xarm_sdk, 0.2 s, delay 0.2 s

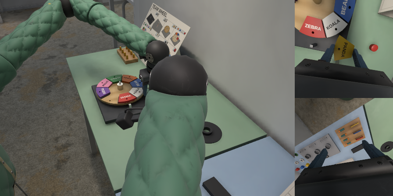R 598 -268 287, 0 0 -100, 11 99 0, 110. L 718 281 87, -2 25 -97, 99 12 1, 56. Base. Camera 473 -559 706, 21 77 -60, 96 -26 -1
right.set_servo_cartesian([598.2, -267.6, 286.8, 179.9, -0.1, 173.6])
right.set_gripper_position(850)
left.set_servo_cartesian([718.0, 280.5, 86.9, 179.2, -14.3, 97.3])
left.set_gripper_position(436)
base.move(0.0, 0.0, 0.0)

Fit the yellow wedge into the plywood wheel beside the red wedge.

right.set_servo_cartesian([597.7, -266.8, 287.0, 180.0, -0.1, 173.6])
left.set_servo_cartesian([594.9, 312.9, 97.0, 180.1, -14.3, 132.7])
left.set_gripper_position(361)
